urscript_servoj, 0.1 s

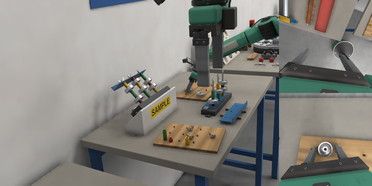R joints 77 48 -104 54 -81 38 -3, 783 -501 29, 46 7 -88, 14 -99 0, 61. L joints 24 110 -6 103 113 -103 10, 392 579 453, 0 0 -100, 0 -100 0, 110. Torso joints 724. Base. Camera 264 1134 611, 43 -84 -32, -90 -43 -10
servoj([1.3450, 0.8338, -1.8191, 0.9503, -1.4190, 0.6545, -0.0507]) # right
rq_move(113) # right
servoj([0.4153, 1.9284, -0.1011, 1.7975, 1.9758, -1.8061, 0.1820]) # left
rq_move(0) # left
set_torso([0.724])
set_base([0.000, 0.000, 0.0000])

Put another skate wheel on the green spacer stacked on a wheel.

servoj([1.3453, 0.8333, -1.8191, 0.9497, -1.4191, 0.6558, -0.0507]) # right
rq_move(206) # right
set_base([0.000, 0.000, -0.0002])
